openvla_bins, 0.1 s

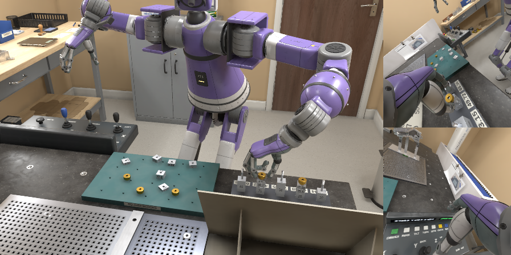R -403 -228 1294, 1 88 48, -73 34 -59, 96, tips 15 -12 123, 21 106 124, 4 106 125, -13 107 122. L 201 130 1001, 1 87 49, 97 10 -21, 27, tips 15 -26 124, 24 -68 125, 6 -68 125, -10 -40 66. Camera 695, -1 -87 -48

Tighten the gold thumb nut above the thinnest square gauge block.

128 128 128 128 128 128 255 128 128 128 128 128 128 128 128 128 128 128 128 128 128 128 128 128 128 67 128 126 128 128 130 128 128 130 128 128 128 128
